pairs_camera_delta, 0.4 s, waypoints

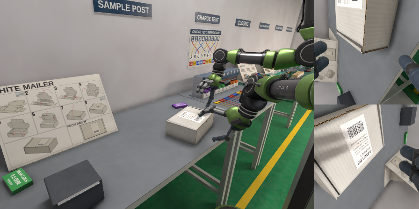R 232 -35 848, -58 76 -29, -43 -59 -68, 118, tips 0 -82 138, 12 54 147, -12 54 147. L 212 90 680, -67 36 65, 46 89 -1, 98, tips 0 54 146, 12 -61 145, -12 -61 145. Base. Camera 432, 0 -93 -37

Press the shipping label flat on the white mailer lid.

R: position x=+38 y=-64 z=+79 rotation rx=-3.2 ry=+6.7 rz=+6.3 grip=-26 thumb thumb_x=+0 thumb_y=+26 thumb_z=+8 index index_x=+0 index_y=+0 index_z=+0 middle middle_x=+0 middle_y=+0 middle_z=+0 | L: position x=-43 y=-30 z=-86 rotation rx=-1.5 ry=+0.4 rz=-2.4 grip=-5 thumb thumb_x=+0 thumb_y=+1 thumb_z=+0 index index_x=+0 index_y=+6 index_z=+1 middle middle_x=+0 middle_y=+6 middle_z=+2 | base forward=+0 left=+0 turn_left=+0.0
